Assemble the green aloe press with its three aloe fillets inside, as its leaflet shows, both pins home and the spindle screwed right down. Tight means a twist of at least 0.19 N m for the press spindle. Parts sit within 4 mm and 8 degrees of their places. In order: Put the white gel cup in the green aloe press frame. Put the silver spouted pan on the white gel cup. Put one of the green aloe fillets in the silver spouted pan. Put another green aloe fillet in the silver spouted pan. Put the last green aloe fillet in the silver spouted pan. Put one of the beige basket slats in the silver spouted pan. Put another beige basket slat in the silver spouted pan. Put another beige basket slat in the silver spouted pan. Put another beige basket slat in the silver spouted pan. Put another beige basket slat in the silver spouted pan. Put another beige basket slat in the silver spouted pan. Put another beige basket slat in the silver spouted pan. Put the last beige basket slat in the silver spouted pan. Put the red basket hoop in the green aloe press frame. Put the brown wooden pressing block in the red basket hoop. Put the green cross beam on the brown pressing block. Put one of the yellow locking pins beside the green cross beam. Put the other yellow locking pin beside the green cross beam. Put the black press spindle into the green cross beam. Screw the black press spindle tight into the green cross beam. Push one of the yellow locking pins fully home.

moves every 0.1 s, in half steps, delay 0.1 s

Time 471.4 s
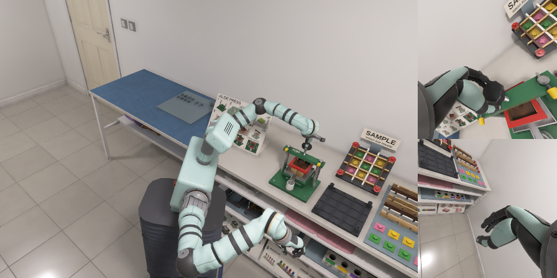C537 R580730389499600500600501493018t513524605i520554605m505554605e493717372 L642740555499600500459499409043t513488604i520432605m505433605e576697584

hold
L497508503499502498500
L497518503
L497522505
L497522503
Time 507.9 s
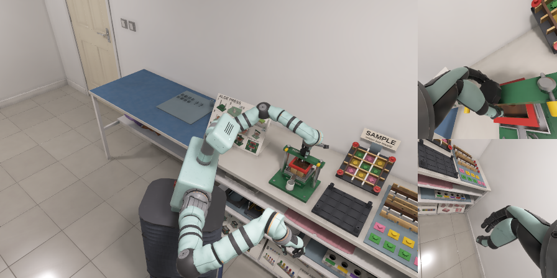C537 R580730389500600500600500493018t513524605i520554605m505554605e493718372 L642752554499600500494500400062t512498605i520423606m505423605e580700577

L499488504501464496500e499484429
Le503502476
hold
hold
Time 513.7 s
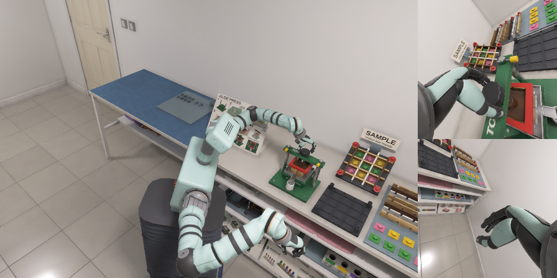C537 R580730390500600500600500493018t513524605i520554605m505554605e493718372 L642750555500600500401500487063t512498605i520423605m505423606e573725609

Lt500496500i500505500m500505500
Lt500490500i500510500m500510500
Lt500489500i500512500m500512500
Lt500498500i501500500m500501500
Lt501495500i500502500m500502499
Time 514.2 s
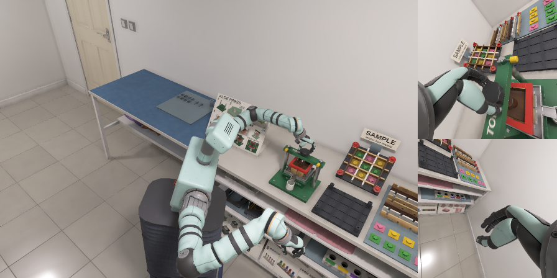C537 R580730389500600500600500493018t513524605i520554605m505554605e493718372 L642750555500600500401500487047t512491605i520431606m505431606e573725609

Lt501483498i499508499m500507498
Lt502472494i499514498m500513496
hold
L498498501500516500500t502471493i498517497m499515496
L498498501500546500500
L498498501500568500500
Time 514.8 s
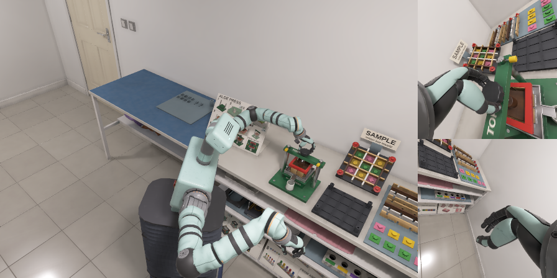C537 R580730389500600500600500493018t513524605i520554605m505554605e493718372 L642751554500600500400500492044t513488605i521432605m505432605e572725609

L496498501500578500500
L497498503500578500500
L499498502499578498500
L498498501499574498500
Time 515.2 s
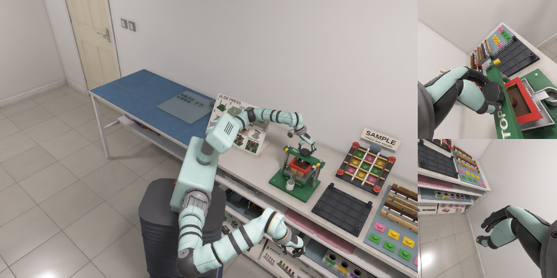C537 R580730390500600500600500493018t513524605i520554605m505554605e493718372 L642751554499600500411499545043t513488605i520432605m504433605e570730613

L498498501500564500500
L498498499500558500500t497472493m502514497
L496498499499558498500
L496498499499546498500t493472492m502513497
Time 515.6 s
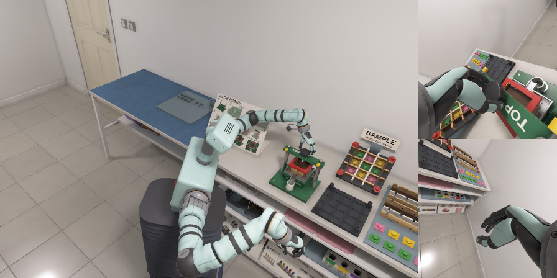C537 R580730390499600500600500493018t513524605i520554605m505554605e493718372 L642751555500600500443500582043t518489605i519432605m503434605e573734610

L496498499502524499500
Lt488472493i501516498m502512497
Lt486473493m502511497
L494498500500504500500t485474493i501515498
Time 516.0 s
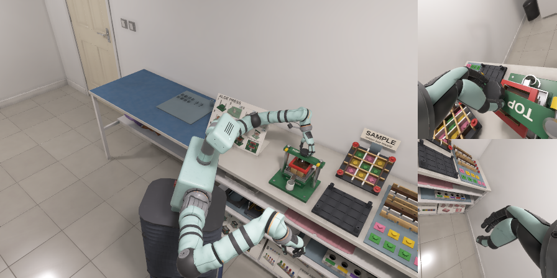C537 R580730390499600500600501493018t513524605i520554605m505554605e493718372 L643750555501600500461501592042t521488604i518432605m503435605e575735607

Lt484476494i500514498
Lt485477494i500513498m502511498
Lt495488498i500507499m501506499
L501500502t501499500i499500500m500501500
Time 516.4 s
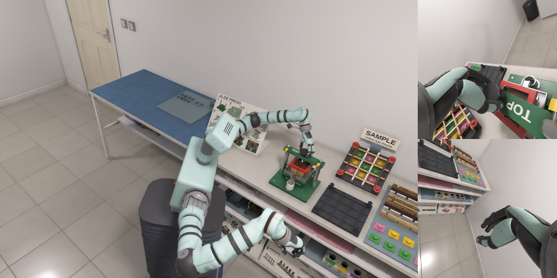C537 R580730389500600500600500493018t513524605i520554605m505554605e493718372 L642750554501600499461501592043t517488605i521433605m504433605e575736607

Lt502501500i499498500m499500500
Lt500501500i499498500m500499500
Lt499501500i500497500m500498500
Lt499502500i500497500m500497500
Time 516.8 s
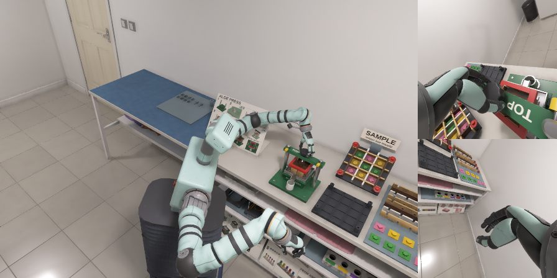C537 R580730389499600500600500493018t513524605i520554605m505554605e493718372 L642751554501600499462501593046t520491605i520431605m503432605e576736607

Lt497508500i500492500m500492500
Lt495509500m501491500
Lt495506500i500496500m501495500
Lt496502500i500499500m501498500
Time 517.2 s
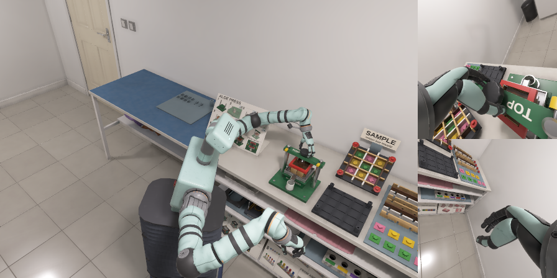C537 R580730389500600500600500493018t513524605i520554605m505554605e493718372 L642751554500600500462500593062t516498605i520424605m504424605e576736607

L498496501500496500500t497499500m501500500
L498496501500490500500
L498496501500488500500
hold
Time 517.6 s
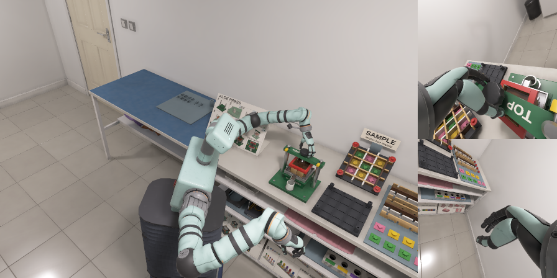C537 R580730389500600500600500493018t513524605i520554605m505554605e493718372 L642751554500600500458500591063t513498605i520423605m505423605e575735607

L496498501
hold
hold
Lt500496500i500505500m500505500
Lt500490500i500510500m500511500
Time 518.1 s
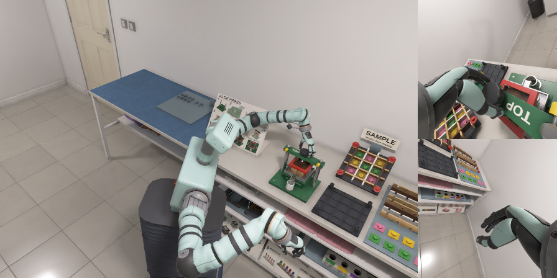C537 R580730389500600500600500493018t513524605i520554605m505554605e493718372 L642751554500600500457500590062t513498605i520423605m505423605e575735608

Lt500489500i500512500m500512500
Lt500490500i500505500m500505500
Lt500499500
Lt501487498i499506499m500506498
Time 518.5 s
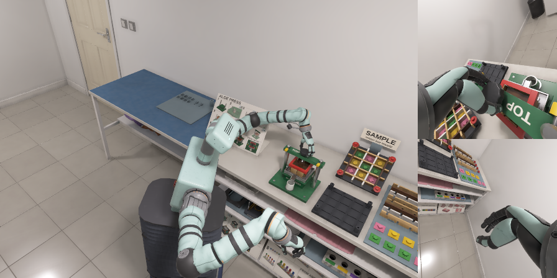C537 R580730389500600500600500493018t513524605i520554605m505554605e493718372 L642751554500600500457500590045t513490605i520432605m505432605e575735608

Lt502477496i499512499m500512497
Lt502472494i498514498m500514496
L498496501500506500500
L498496501500520500500t502471493i498516497m500516496
L498498501500530500500
L498498501500534500500i499517497
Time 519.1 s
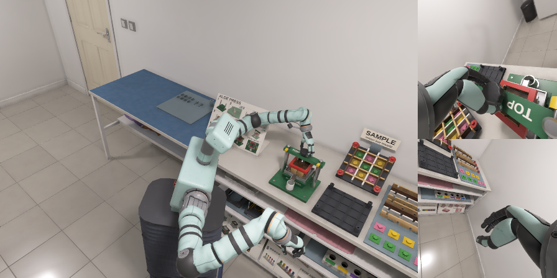C537 R580730389500600500600500493018t513524605i520554605m505554605e493718372 L642751554500600500466500594044t515489605i520433605m505434605e576735607

L496496499500530500500
Lt494471493
hold
Lt490473494i500515498m501512497
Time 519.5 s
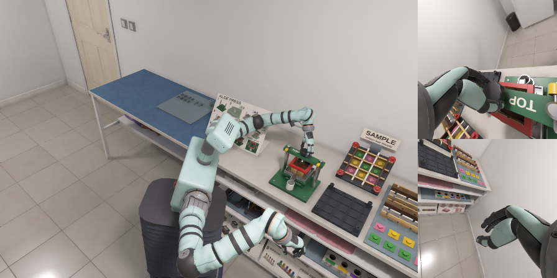C537 R580730389499600500600501493018t513524605i520554605m505554605e493718372 L643751554500600500480500598043t520490605i519433605m504435605e579735603

Lt489474494i500514498m501511497
Lt488475494
Lt495485498i500508499m501507499
Lt499497500i500501500m501501500
Lt501501500i500499500m500499500
Lt500501500i500498500m500499500
Lt500501500i500498500m500498500
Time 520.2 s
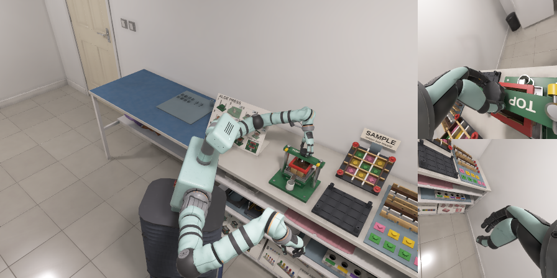C537 R580730389500600500600500493018t513524605i520554605m505554605e493718372 L642751554500600500480500598046t520491605i520432606m504434606e579736603

Lt500502500i500497500m500498500
Lt498507500i500493500m501492500
Lt495510500i500489500m501487500
Lt494508500i500492500m501490500
Lt495504500
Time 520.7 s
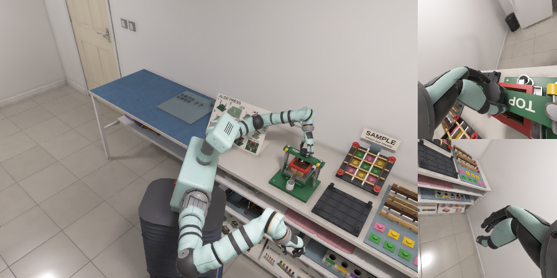C537 R580730389500600500600500493018t513524605i520554605m505554605e493718372 L642751554500600500481500598060t518498605i520425606m504426606e579736603

Lm501499500
Lt498499500
L498490501
L501474502
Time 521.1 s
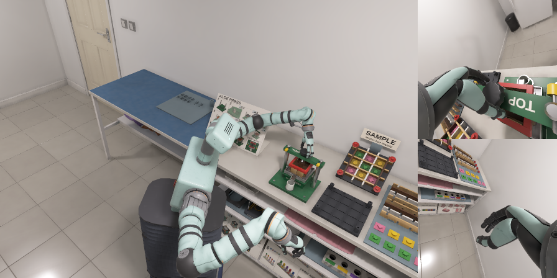C537 R580730389500600500600500493018t513524605i520554605m505554605e493718372 L642750554500600500481500598068t513501605i520421606m505420606e579736603

L505464496501496498500
L510462484501488498500
L513466473501478498500
L519476467501470496500
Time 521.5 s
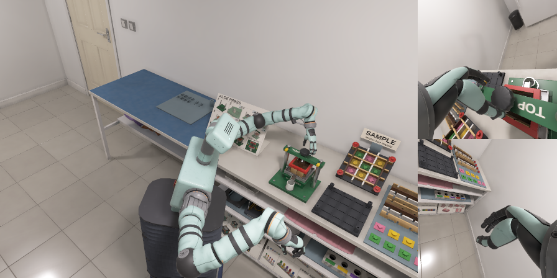C537 R580730389500600500600500493018t513524605i520554605m505554605e493718372 L644743552501600500475500597068t513501605i520421606m505420606e580732600

L521486464501466496500
L521494464501466496500
L519498465501466496500
L521502464501464496500
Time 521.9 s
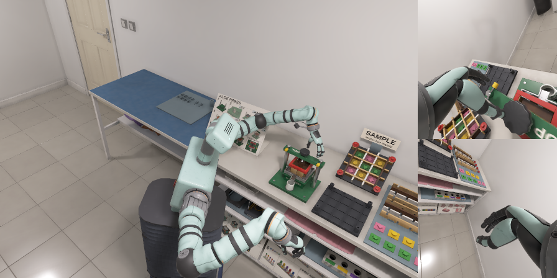C537 R580730389500600500600500493018t513524605i520554605m505554605e493718372 L649742544503600502451499587068t513501605i520421606m505420606e582730597

L521510464501464496500
L521518464503466497500
L517520468503470497500
L512516478501478498500
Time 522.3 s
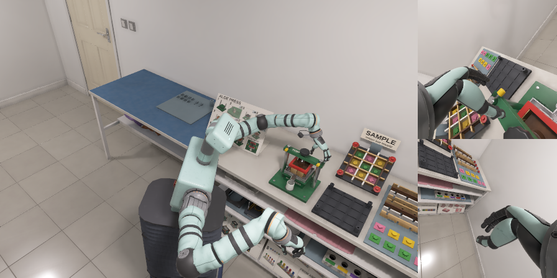C537 R580730389500600500600500493018t513524605i520554605m505554605e493718372 L654745536504600505430499571068t513501605i520421606m505420606e584729593

L505512488499486498500
hold
L497498503499498498500
hold
